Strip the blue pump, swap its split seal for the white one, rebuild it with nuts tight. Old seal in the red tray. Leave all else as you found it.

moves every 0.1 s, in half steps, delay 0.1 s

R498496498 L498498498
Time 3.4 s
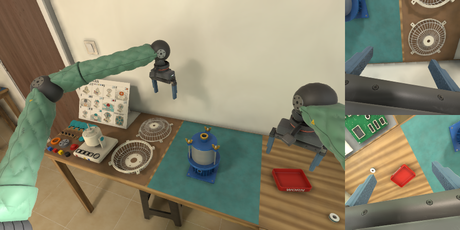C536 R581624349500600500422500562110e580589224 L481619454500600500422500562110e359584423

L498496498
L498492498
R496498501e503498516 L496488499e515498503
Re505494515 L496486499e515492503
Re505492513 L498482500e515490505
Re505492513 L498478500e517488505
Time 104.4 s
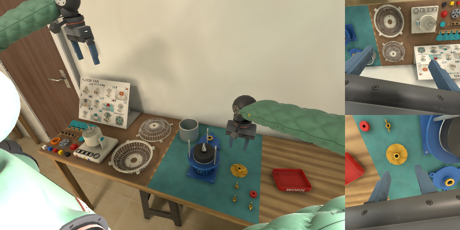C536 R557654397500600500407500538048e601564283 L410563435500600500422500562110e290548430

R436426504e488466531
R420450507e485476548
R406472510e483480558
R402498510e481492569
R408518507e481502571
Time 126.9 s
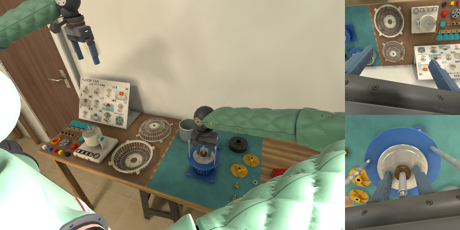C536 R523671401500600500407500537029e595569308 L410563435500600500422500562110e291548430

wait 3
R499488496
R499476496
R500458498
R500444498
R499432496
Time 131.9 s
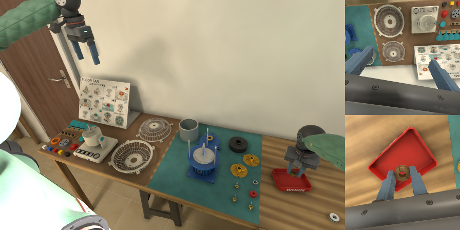C536 R617688378500600500415500553029e605582262 L411563435500600500422500562110e291548430

R499548496
R500532498
R498518498
R498508498
hold
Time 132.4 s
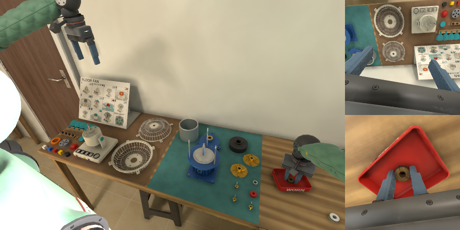C536 R617697378500600500415500553029e605586264 L410563435500600500422500562110e290548430

hold
hold
R500498500500500500510
R500498500500500500509
R498496498
R498494498
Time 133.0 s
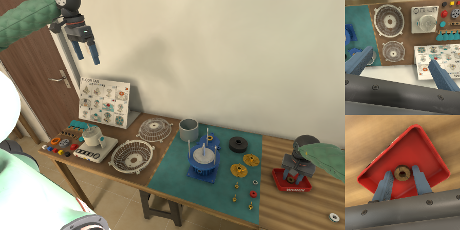C536 R617697378500600500415500553039e605586264 L411563435500600500422500562110e291548430

R498486498
R500474498
R501458494
R506448487500502500504
R516456466500506500500e500488478
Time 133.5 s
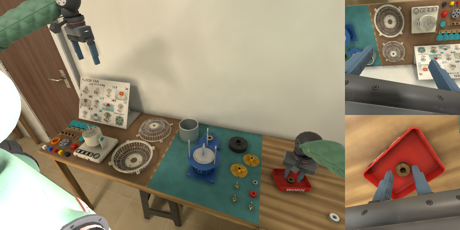C536 R618689377500600500415500553041e605583260 L410563435500600500422500562110e290548430

R526476446500508500500e499492464
R539486427500512500500e498502447
R545496414500516500500e496508438
R549498407500518500500e494506436
R548496411500518500500
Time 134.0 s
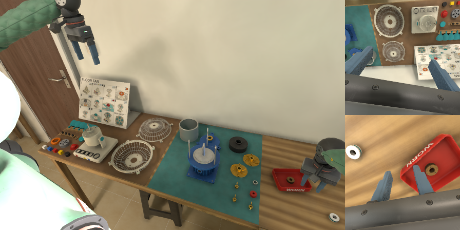C536 R628686357500600500423500564042e604583242 L411563435500600500422500562110e291548430

R542496419500516500500
R537496426500514500500
R532498435498512500500
R525498450
R513500471
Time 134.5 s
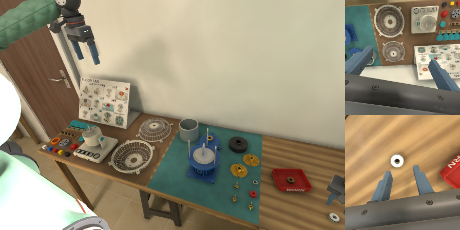C536 R639686338499600500431500572042e601586226 L411563435500600500422500562110e291548430

R505502485
R501500494
hold
hold
hold
R490500502
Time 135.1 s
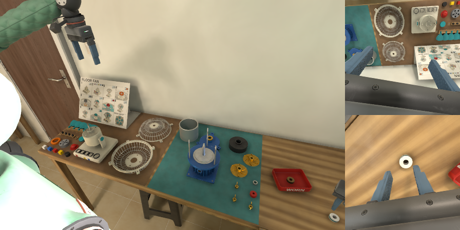C536 R640687336499600500431500572042e601586224 L411563435500600500422500562110e291548430

R482506503
R484524503e507502525
R492540501e508504529
R496540501e508508529
R498532498e507508525
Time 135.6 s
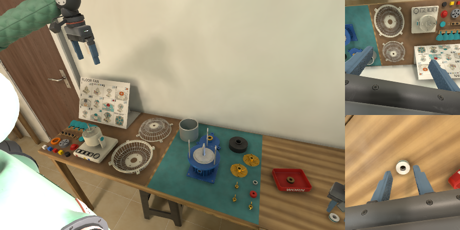C536 R637694337499600500431500572042e601587227 L411563435500600500422500562110e291548430

R498516498
R498502498502498498500
hold
R498496498500500500500
hold
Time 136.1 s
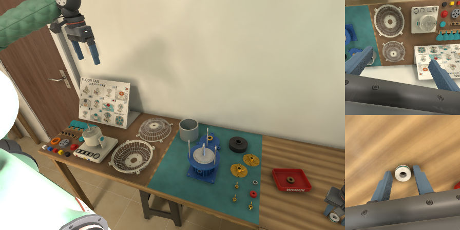C536 R637698337500600500430500571042e601588228 L411563435500600500422500562110e290548430

R498498500500500500475
hold
hold
hold
hold
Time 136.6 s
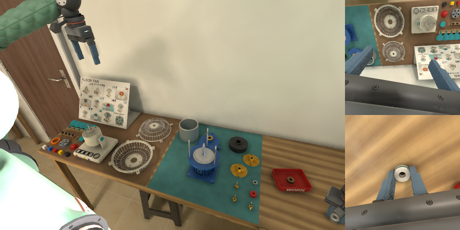C536 R637698337500600500430500571028e602588228 L411563435500600500422500562110e290548430

hold
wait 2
R498484498
R496470499
R490450502
R481434510
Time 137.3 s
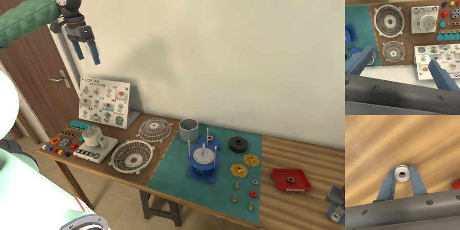C536 R637694337500600500430500571028e601587226 L411563435500600500422500562110e290548430

R457430522500496500500
R435436535500492500500e503480518
R421442544500490500500e506476529
R417450546498492500500
R415454547498492500500
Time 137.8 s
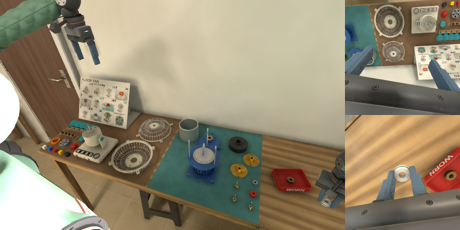C536 R622678345501600500426500567028e601582227 L411563435500600500422500562110e291549430

R415454545500490502500
R413454545500490502500
R413452545500492500500e509480549
R413454547500492500500e509472557
R415456547500490502500e508474562
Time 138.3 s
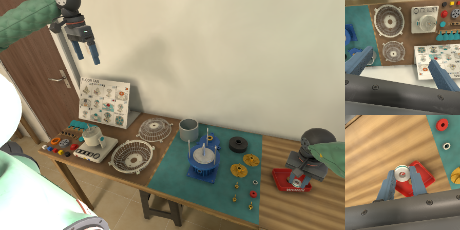C536 R599665358501600500421500561028e603576237 L411562435500600500422500562110e291548430

R415456545500490500500e506478564
R415454545500492500500e504474566
R415456545500492502500e503472569
R413454547500490502500
R415454547500490500500
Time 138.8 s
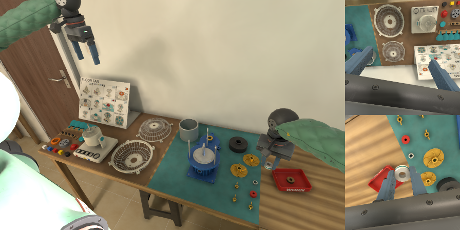C536 R576654371500600500416500554028e604569253 L410563435500600500422500562110e291548430

R413456545500492500500
R415458545502492500500e493470581
R415462545502490500500e490468585
R411470547500490502500e489476590
R411480547500492502500e485484594
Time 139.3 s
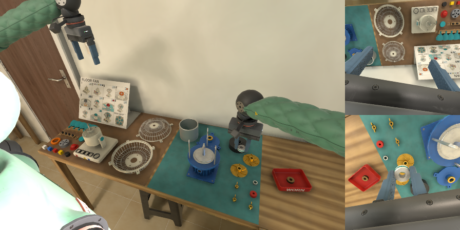C536 R552643385501600500411500546028e602561274 L410563435500600500422500562110e291548430

R411488547500492500500e482484597
R409492548500490500500e477486602
R416504542500492500500e477496594
R429516536500494502500e478508586
R452530525502494502500e484516564
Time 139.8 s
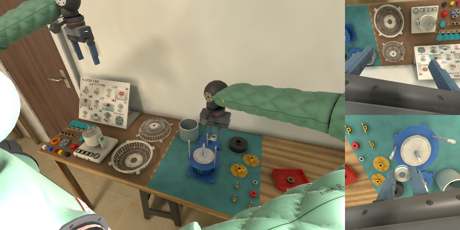C536 R528643398501600499408501539028e596558298 L410563435500600500422500562110e291548430

R472540513e490522545
R490534502
R498520498
R499508496500500500500
hold
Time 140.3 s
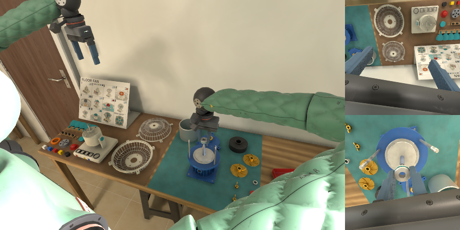C536 R522651401500600500407500537028e595561303 L410563435500600500422500562110e291548430

R500498498
hold
hold
hold
R503498495
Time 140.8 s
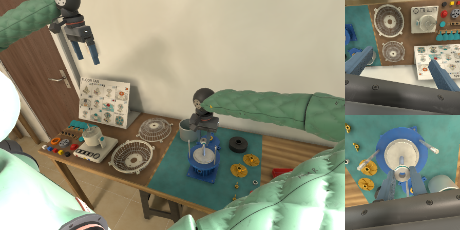C536 R522651402500600500407500537028e595561304 L410563435500600500422500562110e291548430

R503498493
hold
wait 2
R502500498
R502504498
R501508496
